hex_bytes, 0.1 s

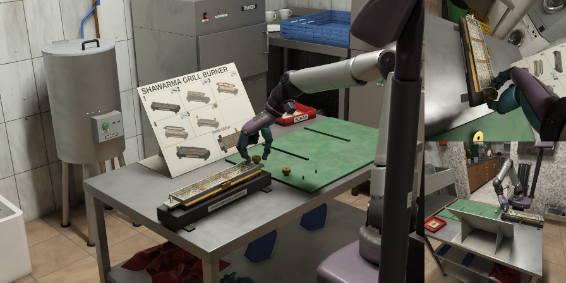R 99 659 1577, 1 100 1, -100 1 -7, 31, tips 15 23 124, 23 69 126, 7 70 125, -10 40 66, -21 39 59. Base. Camera 751, -2 36 93, 100 5 0

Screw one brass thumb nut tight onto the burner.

8007FA807806806551C4C8018208007FF7D88008007E1800800800800800800800800800800
